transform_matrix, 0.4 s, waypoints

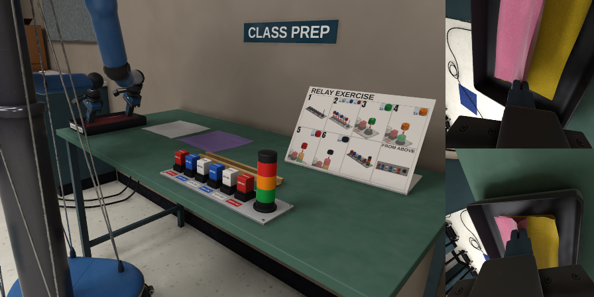R 608 -75 58, 30 36 -88, -57 -67 -47, 3. L 450 58 58, 31 36 -88, -57 -67 -48, 2. Base. Camera -1053 -747 436, 94 10 -31, 10 -99 1
right matrix: 0.765 -0.568 0.303 0.608 -0.644 -0.672 0.365 -0.075 -0.003 -0.475 -0.880 0.058; gripper: 0.003
left matrix: 0.759 -0.573 0.310 0.450 -0.651 -0.668 0.361 0.058 0.000 -0.476 -0.880 0.058; gripper: 0.002
base: 0.000 0.000 0.000

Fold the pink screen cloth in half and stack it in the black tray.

right matrix: 0.762 -0.562 0.322 0.592 -0.647 -0.660 0.381 -0.095 -0.001 -0.499 -0.867 0.039
left matrix: 0.760 -0.563 0.324 0.434 -0.650 -0.663 0.372 0.038 0.005 -0.494 -0.870 0.038; gripper: 0.003
